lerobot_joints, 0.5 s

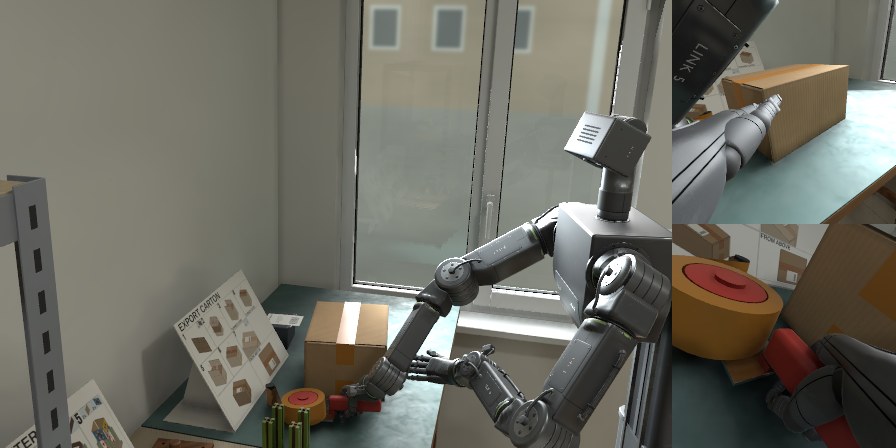R joints 64 -1 -122 43 -136 66 -36, 609 -89 811, 25 5 -97, 48 -87 8, 0, tips 18 36 100, 16 48 104, 6 22 75, -6 14 70, -17 19 67. L joints 32 25 -81 108 -1 -35 86, 372 -125 919, -7 -64 -76, -90 36 -22, 24, tips 46 -87 62, 23 -121 81, 4 -127 88, -15 -122 82, -34 -105 70. Torso joints 842. Base. Camera 527 1362 1714, 7 -96 -26, -100 -8 2
{"right_j1.pos": 64.4, "right_j2.pos": -1.4, "right_j3.pos": -121.7, "right_j4.pos": 43.5, "right_j5.pos": -135.7, "right_j6.pos": 66.0, "right_j7.pos": -36.4, "right_grip.pos": 0, "right_thumb_x.pos": 18.4, "right_thumb_y.pos": 35.9, "right_thumb_z.pos": 100.2, "right_index_x.pos": 16.1, "right_index_y.pos": 48.1, "right_index_z.pos": 103.9, "right_middle_x.pos": 5.6, "right_middle_y.pos": 22.2, "right_middle_z.pos": 75.2, "right_ring_x.pos": -6.2, "right_ring_y.pos": 14.2, "right_ring_z.pos": 69.8, "right_little_x.pos": -16.6, "right_little_y.pos": 18.6, "right_little_z.pos": 67.3, "left_j1.pos": 31.6, "left_j2.pos": 24.9, "left_j3.pos": -80.7, "left_j4.pos": 107.6, "left_j5.pos": -1.3, "left_j6.pos": -34.6, "left_j7.pos": 85.9, "left_grip.pos": 30, "left_thumb_x.pos": 46.4, "left_thumb_y.pos": -87.3, "left_thumb_z.pos": 62.1, "left_index_x.pos": 22.7, "left_index_y.pos": -120.6, "left_index_z.pos": 81.5, "left_middle_x.pos": 3.8, "left_middle_y.pos": -127.3, "left_middle_z.pos": 87.9, "left_ring_x.pos": -14.7, "left_ring_y.pos": -121.6, "left_ring_z.pos": 82.1, "left_little_x.pos": -33.7, "left_little_y.pos": -104.8, "left_little_z.pos": 69.8, "t1.pos": 841.8, "forward.pos": 0.0, "left.pos": 0.0, "turn_left.pos": 0.0}

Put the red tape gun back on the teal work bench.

{"right_j1.pos": 64.5, "right_j2.pos": -1.3, "right_j3.pos": -121.9, "right_j4.pos": 43.8, "right_j5.pos": -136.2, "right_j6.pos": 66.0, "right_j7.pos": -35.7, "right_grip.pos": 68, "right_thumb_x.pos": 10.7, "right_thumb_y.pos": -1.0, "right_thumb_z.pos": 102.8, "right_index_x.pos": 17.9, "right_index_y.pos": 77.6, "right_index_z.pos": 104.3, "right_middle_x.pos": 3.4, "right_middle_y.pos": 78.0, "right_middle_z.pos": 102.9, "right_ring_x.pos": -11.4, "right_ring_y.pos": 69.3, "right_ring_z.pos": 101.6, "right_little_x.pos": -20.9, "right_little_y.pos": 65.7, "right_little_z.pos": 93.5, "left_j1.pos": 31.6, "left_j2.pos": 24.9, "left_j3.pos": -80.7, "left_j4.pos": 107.5, "left_j5.pos": -1.3, "left_j6.pos": -34.5, "left_j7.pos": 85.9, "left_grip.pos": 30, "left_thumb_x.pos": 46.3, "left_thumb_y.pos": -87.3, "left_thumb_z.pos": 62.1, "left_index_x.pos": 22.5, "left_index_y.pos": -120.3, "left_index_z.pos": 81.8, "left_middle_x.pos": 3.8, "left_middle_y.pos": -129.2, "left_middle_z.pos": 85.0, "left_ring_x.pos": -14.4, "left_ring_y.pos": -121.5, "left_ring_z.pos": 82.3, "left_little_x.pos": -33.7, "left_little_y.pos": -104.5, "left_little_z.pos": 70.4, "t1.pos": 841.9, "forward.pos": -0.1, "left.pos": -0.1, "turn_left.pos": 0.0}
